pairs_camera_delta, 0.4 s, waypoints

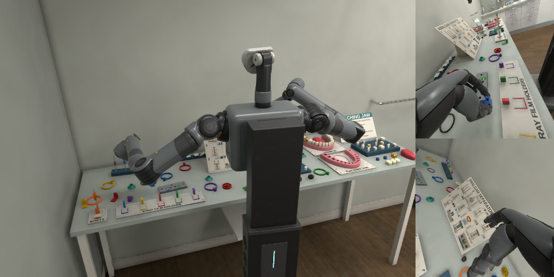R 377 -113 1691, 4 92 39, -72 -24 65, 96, tips 17 -13 122, 29 106 123, 6 107 125, -18 107 121. L -288 221 1555, 19 97 13, -77 23 -60, 4, tips 16 -32 123, 25 -61 125, 6 -45 63, -13 -42 57. Base. Camera 1754, -4 -92 -40

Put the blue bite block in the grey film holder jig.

R: position x=+0 y=+0 z=+0 thumb thumb_x=+0 thumb_y=+0 thumb_z=+0 index index_x=+0 index_y=+0 index_z=+0 middle middle_x=+0 middle_y=+0 middle_z=+0 ring ring_x=+0 ring_y=+0 ring_z=+0 | L: position x=-1 y=-13 z=-6 rotation rx=-0.1 ry=+0.0 rz=-0.1 grip=-4 thumb thumb_x=+2 thumb_y=-10 thumb_z=-3 index index_x=-1 index_y=+10 index_z=-3 middle middle_x=+0 middle_y=+0 middle_z=+0 ring ring_x=+0 ring_y=+1 ring_z=+1
